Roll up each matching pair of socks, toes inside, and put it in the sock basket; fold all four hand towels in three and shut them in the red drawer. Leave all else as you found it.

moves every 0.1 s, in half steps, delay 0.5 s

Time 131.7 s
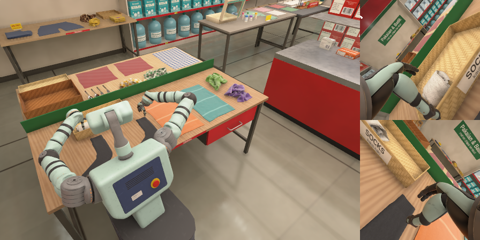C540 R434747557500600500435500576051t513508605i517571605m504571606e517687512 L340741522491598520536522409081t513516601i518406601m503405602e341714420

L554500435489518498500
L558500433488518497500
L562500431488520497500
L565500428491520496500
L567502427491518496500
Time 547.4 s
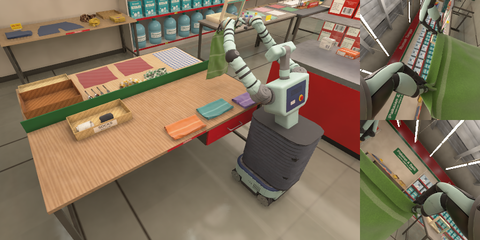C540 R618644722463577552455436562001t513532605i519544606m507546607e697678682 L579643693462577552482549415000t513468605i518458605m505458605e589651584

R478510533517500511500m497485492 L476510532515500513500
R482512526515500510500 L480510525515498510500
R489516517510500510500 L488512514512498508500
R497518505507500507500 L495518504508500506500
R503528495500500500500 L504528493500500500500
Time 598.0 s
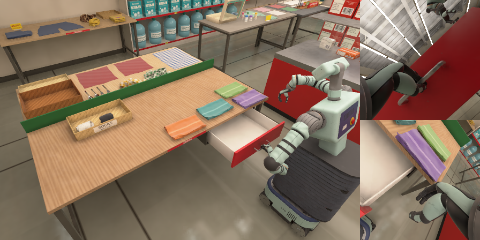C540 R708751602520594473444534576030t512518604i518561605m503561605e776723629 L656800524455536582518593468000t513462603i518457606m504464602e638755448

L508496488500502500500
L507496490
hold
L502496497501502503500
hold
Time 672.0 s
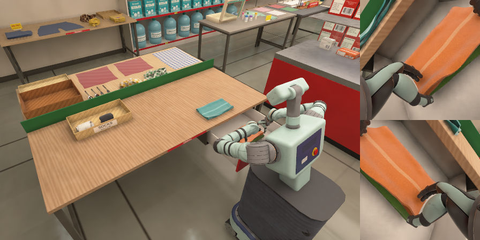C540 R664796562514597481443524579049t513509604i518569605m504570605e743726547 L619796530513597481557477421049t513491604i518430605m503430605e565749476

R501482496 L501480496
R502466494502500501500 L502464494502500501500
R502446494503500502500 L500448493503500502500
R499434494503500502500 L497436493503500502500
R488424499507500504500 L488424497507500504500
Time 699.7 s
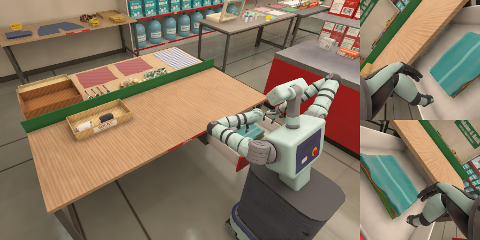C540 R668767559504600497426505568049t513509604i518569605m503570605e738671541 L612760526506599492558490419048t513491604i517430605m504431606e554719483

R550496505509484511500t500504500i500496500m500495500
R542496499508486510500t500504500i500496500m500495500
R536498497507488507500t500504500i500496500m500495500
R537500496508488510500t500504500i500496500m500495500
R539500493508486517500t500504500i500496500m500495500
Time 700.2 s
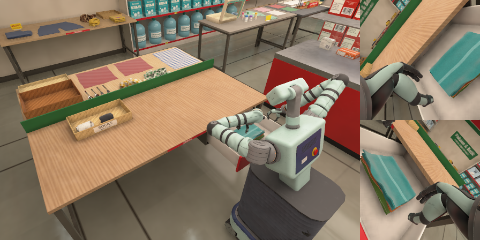C540 R678766563494600503419493559035t513515604i518562605m504563605e745668532 L612760525506599492558490419048t513491604i517430605m504431606e554719483

R539502488505484521500t500504500i500496500m500495500
R539502485507484522500t500504500i500496500m500495500e516550451
R537498484507484522500t500504500i500496500m500495500e503500485
R539496485510486521500t500504500i500495500m500495500e499488497
R537498481510486521500t500504500i500495500m500495500e499492497
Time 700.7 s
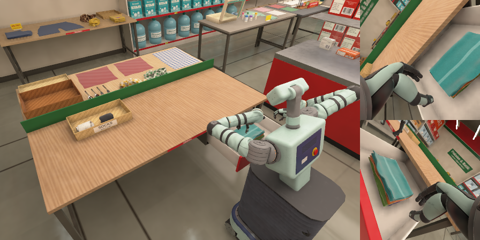C540 R690766564483598510414480546023t513520604i518556605m504555605e761681514 L612760526506599492558490419048t513491604i517430605m504431606e554719484

R535498478510484521500t500504500i500495500m500494500e499498502
R528500476509488518500t500504500i500495500e501502503
R522502474507492514500t500504500i500495500e499494512
R520496470504488512500t500505500i500496500e479440570
R517504475503492514500t500505500e452420639
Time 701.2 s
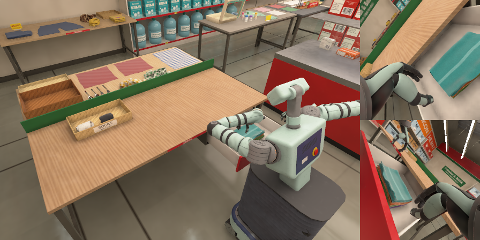C540 R700766561461591512414460532011t513526604i518550605m504548606e766692500 L612760526506599492558490419048t513491604i517430605m504431606e554719483

R520526475504498519500t500505500e447466650
R524534468506496523500t500501499i500497499m500499499e447518638
R520532467508494524500t500507498i499494498m500497499
R509538470505496521500
R491542470504498515500t500504499i500497499m500499500e460576577
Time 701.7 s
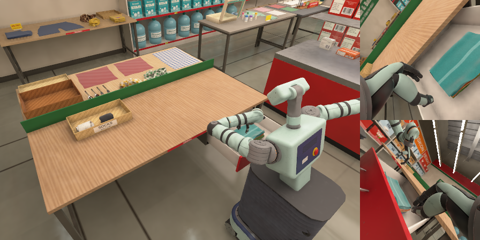C540 R707766555445583513420444519000t513531604i518543606m504542606e764686505 L612759525506600492558490419048t513491604i517430605m504431606e554719483

R476546464502498511500i500497499e475576548
R463546458500498510500e484572530
R457542456502500508500e488566518
R455532463501500506500e496548507
R455524467e501534498
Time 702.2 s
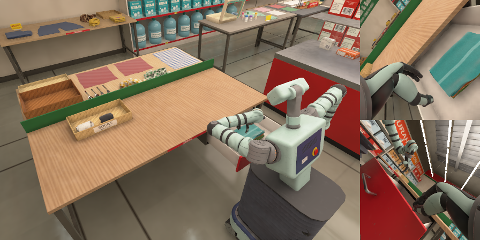C540 R712774548429569515432428513000t512534604i517542605m504541605e750690539 L612760526506600492558490419048t513491604i517430605m504431606e554719483

R453518473500502500500e501526498
R452512482e496522502
R460506488e495514504
R474502492
R487498494
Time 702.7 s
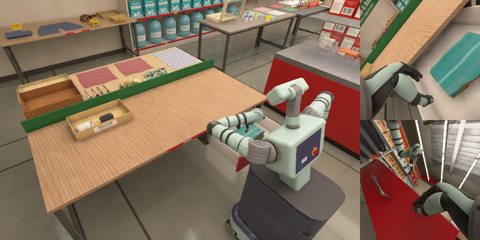C540 R702786538423562516439422512000t512534605i518542605m503541605e746708547 L612759526506600492558490419048t513491604i517430605m504431606e554719483

hold
hold
hold
hold
hold
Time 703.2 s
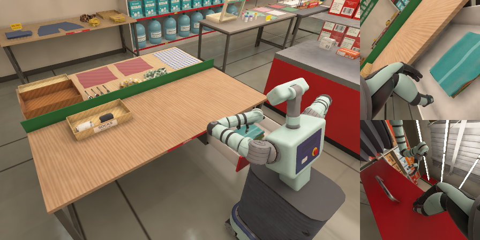C540 R691790534423562516439422513000t512534605i518542605m503541605e745713547 L612760526506599492558490419048t513491604i517430605m504431606e554719483

R498500499
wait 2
Ri500498499
R497496501500502500500
R495496504
R492498509500502500500
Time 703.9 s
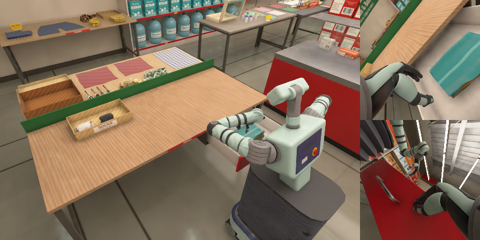C540 R691791534423562516439422513000t512534605i518542605m503541605e745713547 L612760526506599492558490419048t513491604i517430605m504431606e554719483

R487498513500504500500
R483498518500504500500t500503499
R481498521500506500500
R477498523502508501500
R478498521502508501500
R480498523500508500500m500501500
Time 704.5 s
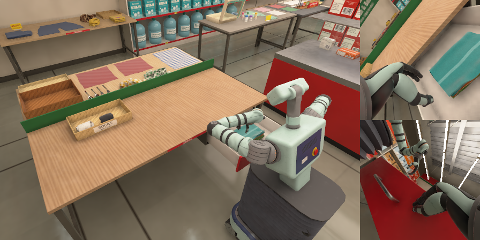C540 R689791535423562517440422514000t512533605i518540605m503541605e745713548 L612760526506599492558490419048t513491604i517430605m504431606e554719483

R480496523500510500500
R479496524502510501500
R480496523502508501500t500504498
R482498524500508500500
R482498524500508500500
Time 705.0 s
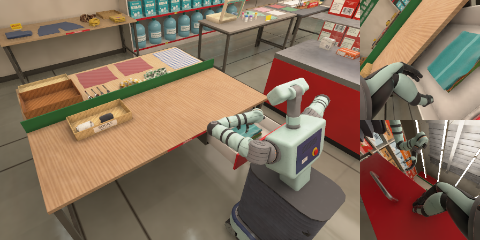C540 R684791541424561522441421517000t512533605i518540605m504539604e743714549 L612760526506599492558490419048t513491604i517430605m504431606e554719483

R480496523502510501500i500501500
R480496523502510501500
R480498525500508500500e485504512
R480498525500508500500e481504514
R482496524502508501500e487506508
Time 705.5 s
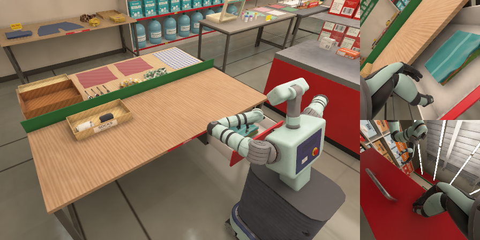C540 R679791548426561529443421522000t512532604i518540605m504539604e742715550 L612760526506599492558490419048t513491604i517430605m504431606e554719483

R482496524502510501500
R482498524500510500500
R482498524500508500500
R480496523502508501500i501501500
R480496523501508503500
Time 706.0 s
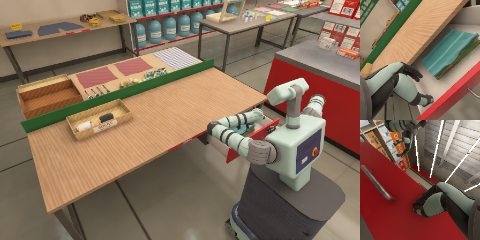C540 R673791556428560535446420526000t512532604i518540605m504539604e739716552 L612760526506599492558490419048t513491604i517430605m504431606e554719483

R480496523501508503500
R480498525502508501500i500501500
R482498524501508498500
R480496523500508500500
R480496523502508501500
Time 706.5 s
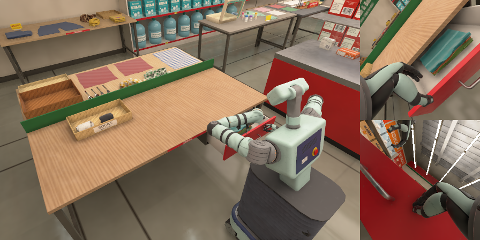C540 R668791563431559542449419530000t512532604i518540605m504538604e736718554 L612760526506599492558490419048t513491604i517430605m504431606e554719483

R482498524502508501500
R480498523502508501500
R479498524502506501500e478506511
R480498525500506500500
R479496524500508500500
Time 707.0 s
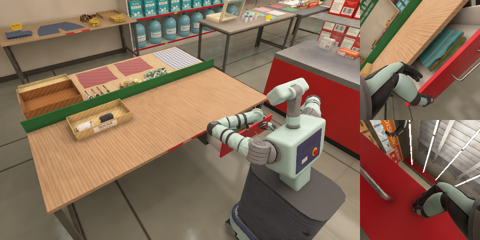C540 R663791570433558547453418533000t512532604i518540605m504538603e733719555 L612760526506599492558490419048t513491604i517430605m504431606e554719483

R480496523502508501500
R482498524502508501500
R482498524502508501500
R480496523502508501500
R480496523500506500500
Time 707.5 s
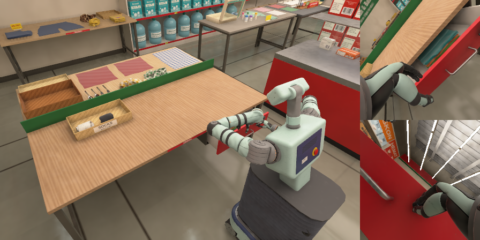C540 R658791577436557552456418536000t512532604i518540605m504539604e729721557 L612760526506599492558490419048t513491604i517430605m504431606e554719483

R480498523500506500500
R482498524502508501500
R483496522502508501500
R485496519
R488496514500504500500
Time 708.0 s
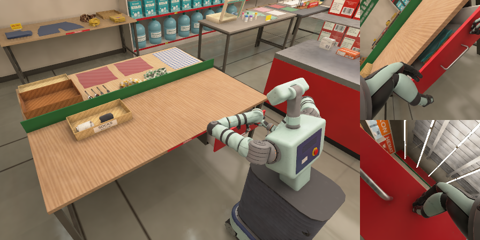C540 R653791584439555557460416538000t512532604i518540605m504538604e725724558 L612760526506599492558490419048t513491604i517430605m504431606e554719483

R493496507e484502506
hold
hold
hold
R498498499
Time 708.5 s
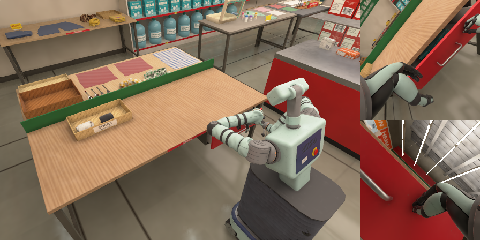C540 R648791590442554561463416539000t512532604i518540605m504539604e722725560 L612760526506599492558490419048t513491604i517430605m504431606e554719483

R496498502
R494498506
R494496506
R494496506
R494496506
R494496506
R494496506
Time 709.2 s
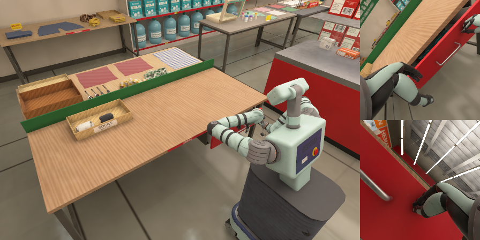C540 R647791591443554562463416540000t512532604i518540605m504539604e720725560 L612760526506600492558490419048t513491604i517430605m504431606e554719483

R494498506
R494498506
R494496506
R494496506
R494496506
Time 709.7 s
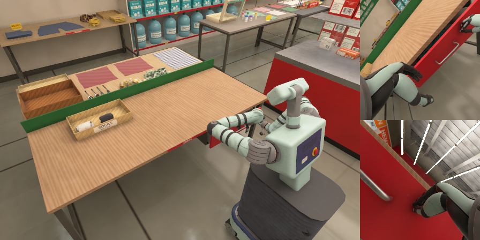C540 R646791593443554562463416540000t512532604i518540605m504539604e719725561 L612760526506599492558490419048t513491604i517430605m504431606e554719483

R494496506
R494496506
R494496506
R494498506
R494498506
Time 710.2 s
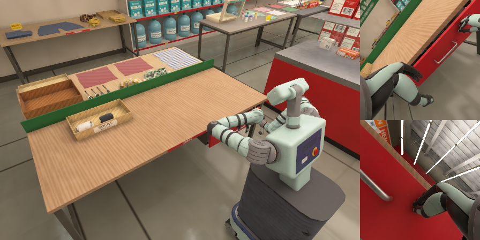C540 R645791595443554562463416540000t512533604i518540605m504539604e718726561 L612760526506599492558490419048t513491604i517430605m504431606e554719483

R494496506
R494496506
R494496506
R494496506
R494496506
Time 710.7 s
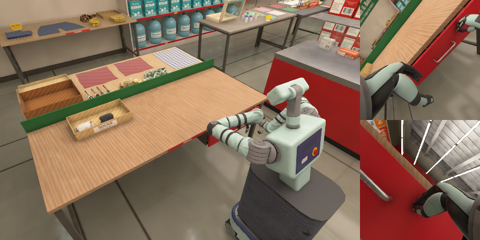C540 R643791597443554562463416540000t512533604i518540605m504539604e717726561 L612760526506599492558490419048t513491604i517430605m504431606e554719483

R494496506
R494496506
R495496504
R495496504
R495496504
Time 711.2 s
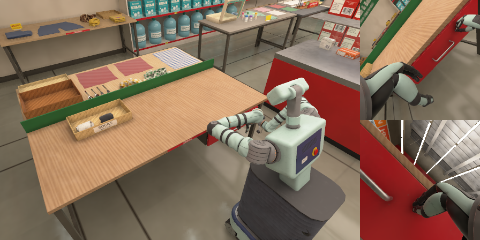C540 R642791598443554562463416540000t512533604i518540605m504539604e716726562 L612760526506599492558490419048t513491604i517430605m504431606e554719483

R495498504
R493498507
R498498499
Ri500501500
hold
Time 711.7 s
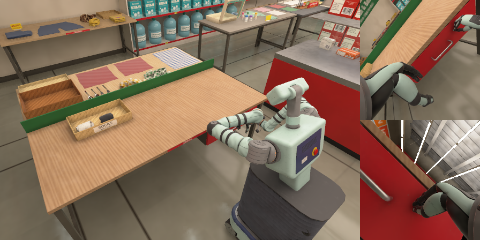C540 R640791600443554561463416540000t512533604i518541605m504539604e715726562 L612760526506599492558490419048t513491604i517430605m504431606e554719483

hold
hold
hold
R504496491
R511496483t501500500i501505501m500506502
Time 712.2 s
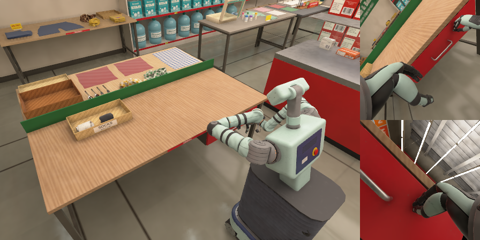C540 R640791600443554562463416540000t512533604i518540605m504539604e714726562 L612760526506599492558490419048t513491604i517430605m504431606e554719483

R518494474t500488501i502517503m500517502
R524494465t500477501i503528502m500525502
R527492460t500477500i501526501m500525500
R531492458i499519498m500516499
R534492458
R531490458500496500500
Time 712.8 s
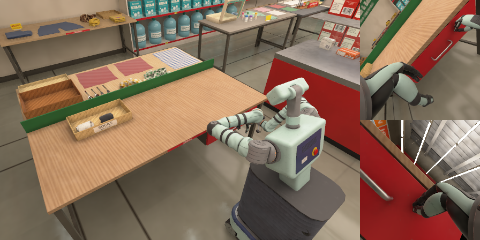C540 R641791599443554561463416540000t512533604i518540605m504541604e716726562 L612760526506599492558490419048t513491604i517430605m504431606e554719483

R532490459498494499500t501499500e521486495
R534488460498494499500t501501500i499500499e521482495
R532486459499494497500t501501500
R532486459498494496500
R530486463
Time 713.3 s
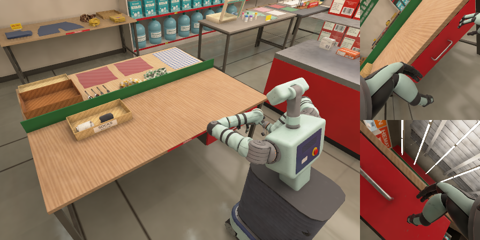C540 R649790589443554562463416540047t512509604i519569606m504569605e723725559 L612760526506599492558490419048t513491604i517430605m504431606e554719483

R527488467498496499500
R520490475
R515492481500496500500
R508494488
hold
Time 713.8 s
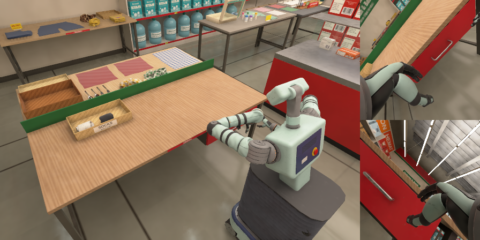C540 R659788578441557557459418540048t513509604i518570605m504569605e731720557 L612760526506599492558490419048t513491604i517430605m504431606e554719483

R498496499500500500500
hold
hold
hold
hold
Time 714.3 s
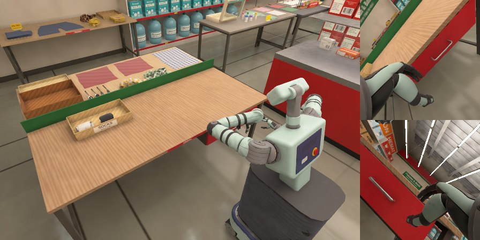C540 R664786572440558555457419539048t513509604i518570605m504569605e735717555 L612760526506599492558490419048t513491604i517430605m504431606e554719483

hold
hold
hold
hold
hold
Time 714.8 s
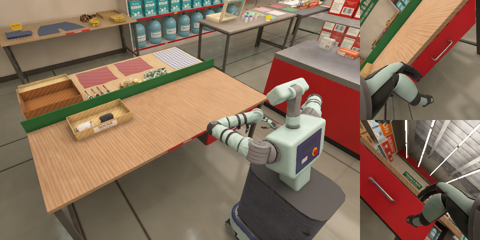C540 R664786572440558555457419539048t513509604i518570605m504569605e735717555 L612760526506599492558490419048t513491604i517430605m504431606e554719483

hold
hold
hold
hold
hold
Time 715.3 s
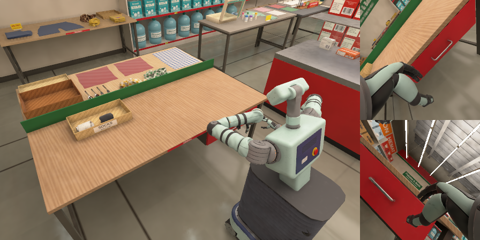C540 R664786572440558555457419539048t513509604i518570605m504569605e735717555 L612760526506599492558490419048t513491604i517430605m504431606e554719483

done
